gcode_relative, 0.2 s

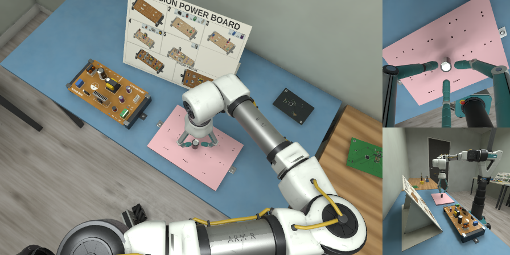R 215 -521 82, 1 0 -100, -86 51 -1, 36, tips 0 -24 200, 21 12 199, -21 12 199. Base. Camera -9 -338 983, 28 -20 -94, -52 -86 3

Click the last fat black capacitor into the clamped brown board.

G91 G1 X1.4 Y0.0 Z-21.3 A-0.2 B0.4 C0.4 S35.7
